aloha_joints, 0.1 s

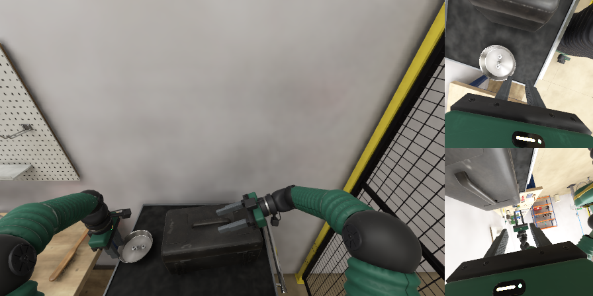R joints 16 38 14 96 61 79 48, 498 0 316, -10 93 -34, -99 -11 0, 56. L joints 35 31 13 99 -8 52 -101, 469 386 189, 0 0 -100, -99 -12 1, 34. Torso joints 827. Base. Camera 122 0 874, 83 -1 -56, -1 -100 0
[0.613, 0.535, 0.232, 1.724, -0.147, 0.903, -1.769, 0.31, 0.283, 0.659, 0.245, 1.683, 1.069, 1.375, 0.839, 0.51, 0.827, 0.000, 0.000, 0.000]

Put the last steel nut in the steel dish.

[0.611, 0.539, 0.231, 1.719, -0.149, 0.904, -1.767, 0.31, 0.302, 0.605, 0.247, 1.732, 1.063, 1.403, 0.841, 0.51, 0.827, 0.000, 0.000, 0.000]
